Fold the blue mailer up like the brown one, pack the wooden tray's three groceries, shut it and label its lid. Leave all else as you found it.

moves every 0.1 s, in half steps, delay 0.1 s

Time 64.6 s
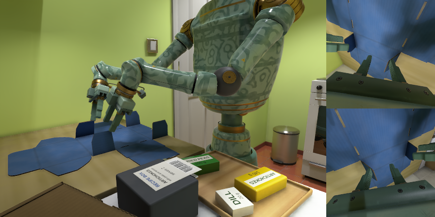C512 R431551452495587451562465430050e483511533 L456550419451587507553535423049e555517404

R470514608518504511500 L596516443483496484500
R470516608518504511500 L598518442483498484500
R470518608518504513500 L598520442481496485500
R470522606521504515530 L596524443479496483530
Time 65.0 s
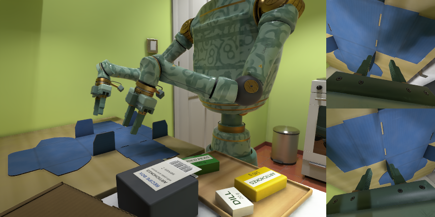C512 R425554474486592463563479425050e484510547 L476553408461592495557520420049e568523398

R472540597518504511500 L589542446484496486500
R480560582511502508500 L576560456491498491500
R490570552 L551568474493498495500
R499564522502500502500 L523562492e523504492
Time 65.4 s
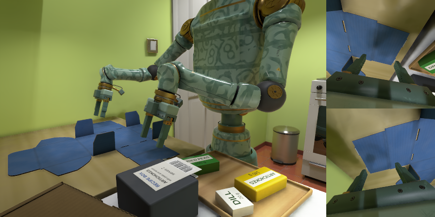C512 R420564493478594473563492422080e488510554 L493563398468594485560508420079e582526394

R511538492 L498538512
R519512477 L485512522500500498500
R517502479500500500500 L485500521
hold
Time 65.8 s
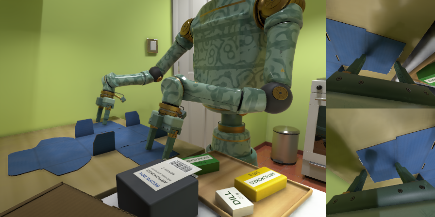C512 R421570493477594475562494422082e489512553 L493570400470594483561505421082e580526396

hold
hold
R508492489495500497500 L494490511505502503500
R506484489 L494482511
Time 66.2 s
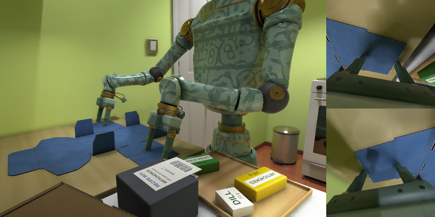C512 R422570493476594476562495422082e489512553 L493569400471594482561504421082e580526396

R508472487 L492472515
R511466482 L489464518
R517462477 L485458522
R520462473493500497500 L482458529
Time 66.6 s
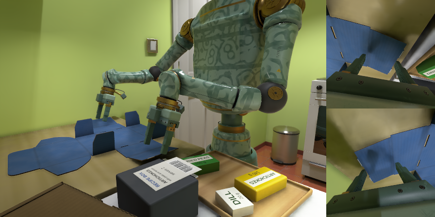C512 R422564492476594476562496422083e488511555 L492563401471594482561504421082e578526397

R525462466491498493500 L477458534509502507500
R530462461486496490500 L474460540514504510500
R533466454481496485500 L470464545521506515500
R535472452475494480500 L467470550525506518500
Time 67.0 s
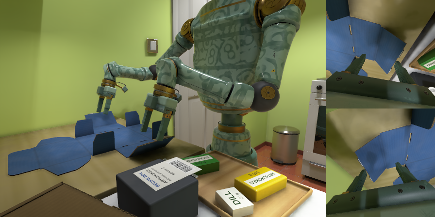C512 R426554487479593471562490422082e487509555 L489553406467593486559509420082e574525399

R537480450470492478500 L465476550530506522500
R537488452470492478500 L463486550529506520500
R535500452477494481500e510518486 L467498548525504516500
R532510455486496486500 L468508543518502509500
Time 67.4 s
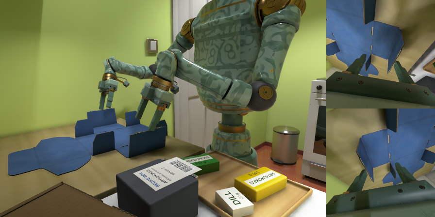C512 R433548479490589456563471428080e487510555 L482547415455589501554528421079e572525401

R528522459495498493500 L473520536509502503500
R521530468502500500500 L478528530499500496500
R504536489513502508500 L493534507488496488500
R487536508522504515500 L508536485481494481500
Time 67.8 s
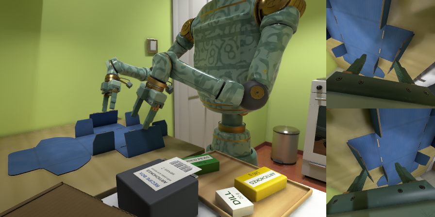C512 R437553473490591459563474426080e488513551 L478551420458591499555525420079e568525405

R471516525521506519500 L519518465479494481500e490492498
R461510538519506517500 L531512453479496483500e500494488
R454512543518504513500 L532512445482496487500e508496485
R456512541518504511500 L528512445484496486500e510498486
